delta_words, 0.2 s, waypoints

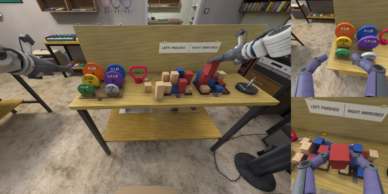R 353 205 510, -16 57 81, 98 0 20, 37, tips 0 -27 146, 0 27 146. L -352 202 380, -14 59 79, 98 0 18, 60, tips 0 39 146, 0 -37 147. Base. Head 0 41. Camera 422, 0 66 75, 100 0 0

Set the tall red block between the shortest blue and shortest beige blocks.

R right 46 down 2 away 7 cw 6 close 15t500509498i500487497 L right 0 tipaway 0 open 1t500500500i500500500
